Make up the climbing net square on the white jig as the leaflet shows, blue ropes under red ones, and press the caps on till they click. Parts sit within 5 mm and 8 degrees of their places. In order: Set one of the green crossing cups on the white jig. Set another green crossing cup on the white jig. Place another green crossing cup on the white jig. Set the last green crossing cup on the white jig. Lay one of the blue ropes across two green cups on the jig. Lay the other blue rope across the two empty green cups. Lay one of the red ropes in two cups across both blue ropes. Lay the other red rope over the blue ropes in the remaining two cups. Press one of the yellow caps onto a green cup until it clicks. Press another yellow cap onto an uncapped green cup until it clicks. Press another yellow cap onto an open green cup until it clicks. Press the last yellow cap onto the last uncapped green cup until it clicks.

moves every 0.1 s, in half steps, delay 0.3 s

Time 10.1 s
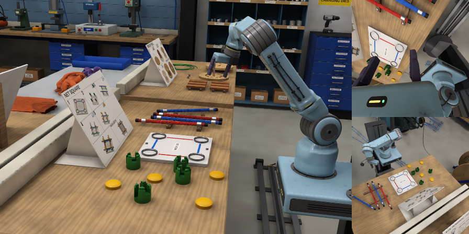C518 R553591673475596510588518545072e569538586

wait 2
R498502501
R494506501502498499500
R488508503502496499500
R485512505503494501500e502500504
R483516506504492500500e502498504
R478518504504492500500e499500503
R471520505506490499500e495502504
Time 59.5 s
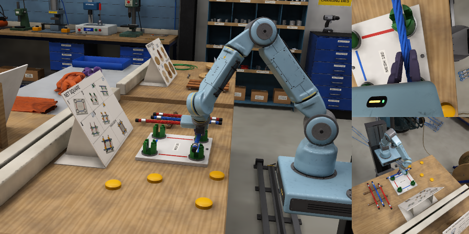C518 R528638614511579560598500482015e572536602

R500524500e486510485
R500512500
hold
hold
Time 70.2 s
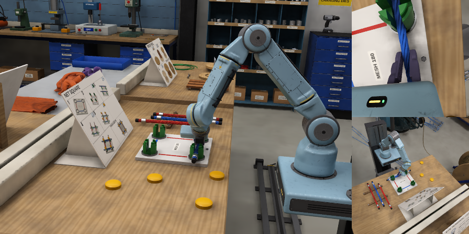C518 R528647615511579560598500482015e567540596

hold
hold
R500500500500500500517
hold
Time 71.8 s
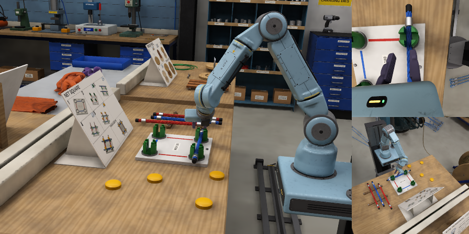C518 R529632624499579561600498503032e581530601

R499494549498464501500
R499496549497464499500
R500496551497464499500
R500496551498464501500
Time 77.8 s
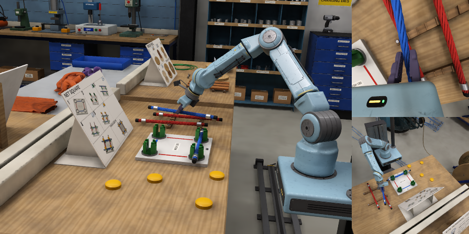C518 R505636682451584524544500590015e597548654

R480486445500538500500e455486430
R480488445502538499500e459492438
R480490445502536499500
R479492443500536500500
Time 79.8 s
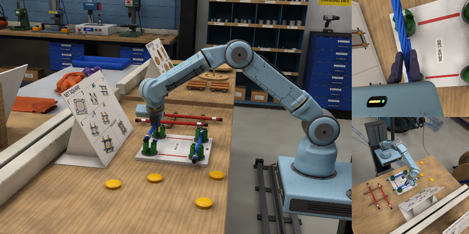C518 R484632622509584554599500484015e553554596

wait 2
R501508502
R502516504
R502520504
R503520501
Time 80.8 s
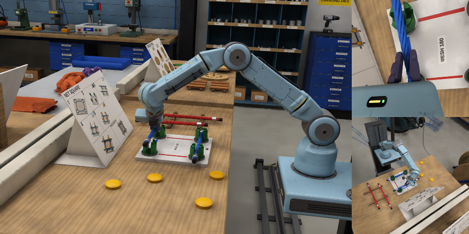C518 R484636621509584554599500484015e552556596

R501536502e488516499
R500524500501500502500e491512500
hold
R500504500
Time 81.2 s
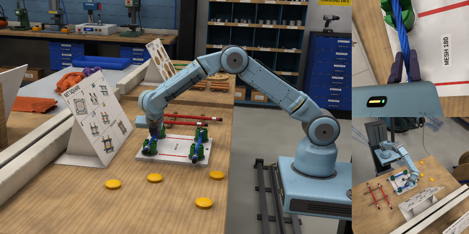C518 R484644621509584554599500484015e549560597

hold
hold
hold
R502502499499500498517
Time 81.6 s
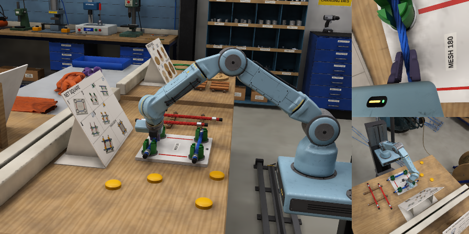C518 R483647621508583555599501484015e549561597

R502500499
R503500501
R504496500
R504482500
R507464501
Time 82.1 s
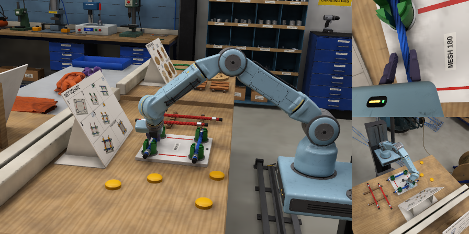C518 R484647621509584554599500484032e549561597

R518450518501496502500
R526444536501488502500
R533454551502478499500
R533468555502468499500
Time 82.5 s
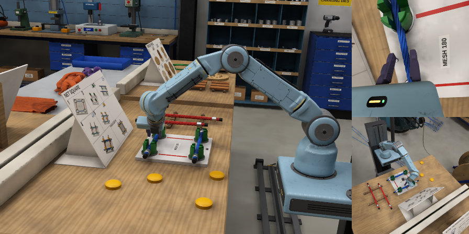C518 R485641622508584554599500484032e550558597

R534478557500464500500
R534482557500464500500
R533486555500464500500
R531490551501462502500
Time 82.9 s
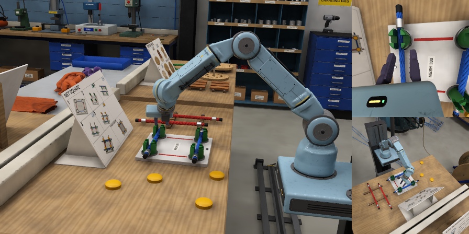C518 R492633633498583556600501503032e560547602

R533490555501464502500e551470542
R533490555500464500500
R534492557500462500500
R535494554501462502500
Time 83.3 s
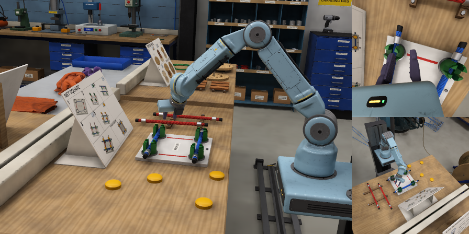C518 R500630645482582554595501531032e572538610

R535496554501464502500
R532498553500464500500
R533498555500464500500
R533498555499464503500
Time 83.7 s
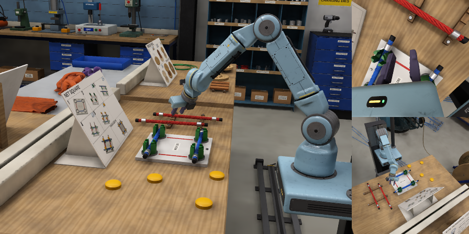C518 R507628657467582547583501556032e583533618

R534500552499464503500
R533502551500466500500
R530504548500468500500e561518575
R530504548500466500500e568526581
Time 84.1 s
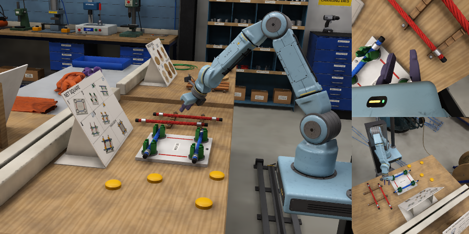C518 R515628669455582536564501577032e593531627

R530506548502466499500e576536588
R532506549501466502500e584550597
R533508551501466502500e593566602
R538512555501468502500e597584600
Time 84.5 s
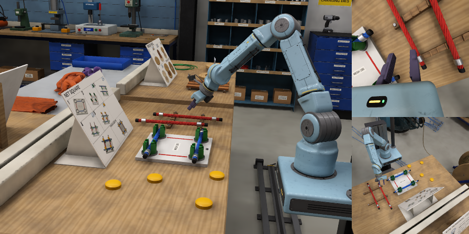C518 R521628679448582524543500590032e606535643

R535514554500476500500e583580580
R525510539500488500500
R515506522
R506504508
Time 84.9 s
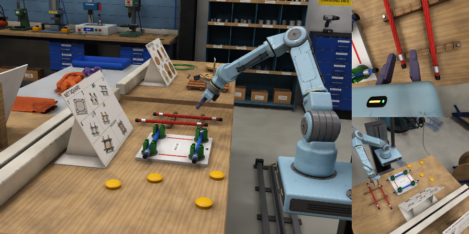C518 R530631691443581512521500598032e626549664

hold
hold
hold
hold
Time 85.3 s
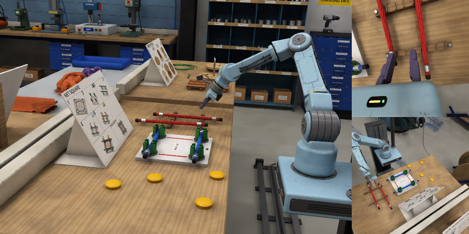C518 R532632695442581510517500599032e633556671

R489510519
R476522538
R463540558
R453550565
R451562546
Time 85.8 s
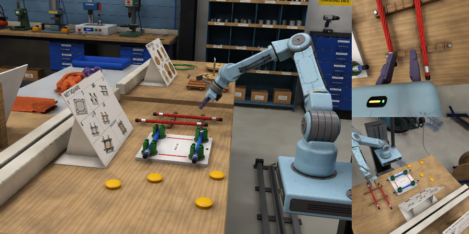C518 R531632696442581510517500599032e632557672

R454566520
R468548502
R479530499
R493512499
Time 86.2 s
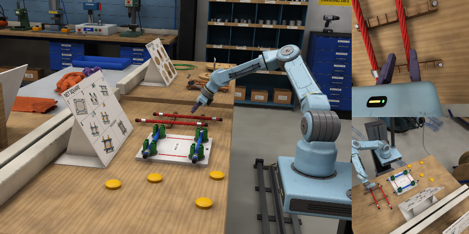C518 R522643708443581510517500599032e624571680

hold
R500500500
hold
hold
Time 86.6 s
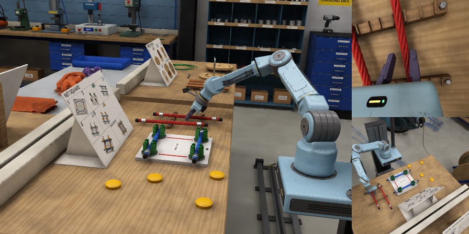C518 R517651708443581510517500598032e618576681

hold
R500500500500500500476
hold
hold
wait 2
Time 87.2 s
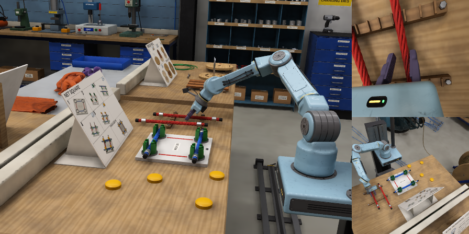C518 R517651708443581510517500598031e618576681

hold
R500492500
R500478500
R498464487
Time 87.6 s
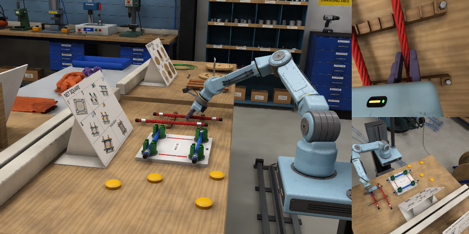C518 R517651708443581510517500598015e618576681

R495456467
R492454442
R490460420
R489468408
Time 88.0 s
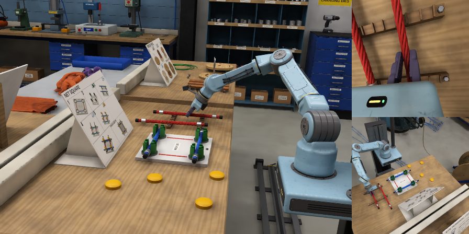C518 R517647708443581510517500598015e618574680

R487474404
R487478404
R486480402
R487482400
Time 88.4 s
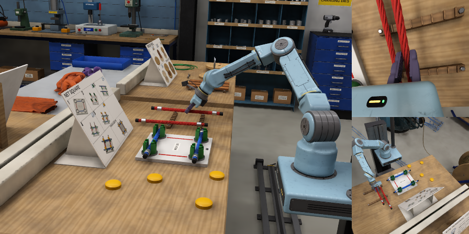C518 R515638691442581510517500598015e615559671

R488486401
R488488401
R486492402
R488494406
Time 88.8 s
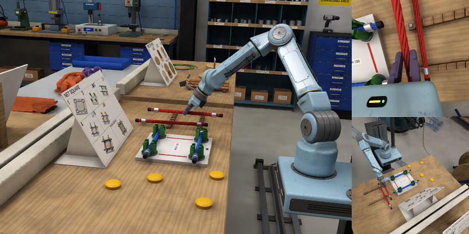C518 R512634670442581510517500598015e607544655

R489498423
R492502437499500498500
R494504454
R498502472
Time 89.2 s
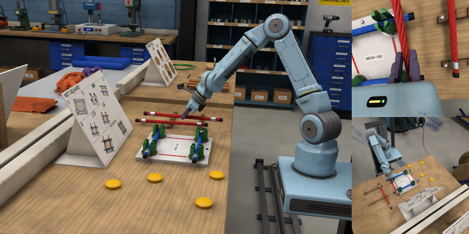C518 R509632649442581510517500599015e596533634

R500500487
hold
hold
hold
